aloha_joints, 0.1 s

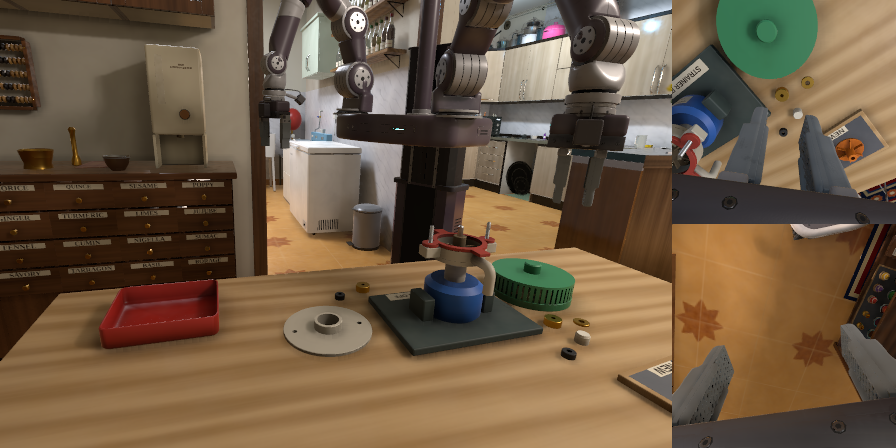R joints 15 9 27 124 0 20 -15, 321 -260 226, 0 0 -100, 0 100 0, 94. L joints 56 30 30 82 4 35 -41, 315 550 199, 6 2 -100, -31 95 0, 29. Torso joints 804. Base. Camera 982 710 305, -67 -69 -27, -73 69 3
[0.976, 0.524, 0.523, 1.426, 0.061, 0.618, -0.712, 0.31, 0.269, 0.149, 0.479, 2.164, -0.003, 0.351, -0.267, 1.00, 0.804, 0.000, 0.000, 0.000]

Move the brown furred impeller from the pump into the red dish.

[0.872, 0.467, 0.572, 1.481, 0.186, 0.469, -0.653, 0.31, 0.270, 0.149, 0.479, 2.164, -0.001, 0.352, -0.270, 1.00, 0.804, 0.000, 0.000, 0.000]
